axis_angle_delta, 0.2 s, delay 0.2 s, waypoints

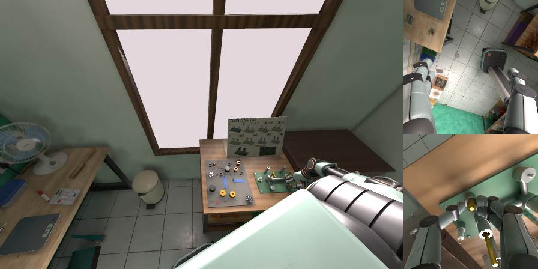R 198 -681 54, 5 4 -100, 73 68 6, 19, tips 0 -18 146, 12 18 146, -12 18 146. L 388 452 521, 1 -1 -100, 0 -100 1, 126, tips 0 75 145, 12 -74 147, -12 -74 147. Base. Head -26 46. Camera 124 -36 862, 63 -30 -72, -43 -90 0

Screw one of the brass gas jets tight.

right position: 0.1 -0.1 0.0; rotation: 0.00 0.00 1.00 27.0; gripper: 1.9; thumb: 0.0 0.0 0.0; index: 0.0 0.1 0.0; middle: 0.0 0.0 0.0
left position: 0.0 0.0 0.0; rotation: 0.68 -0.69 0.26 0.2
base: 0.0 0.0 0.0
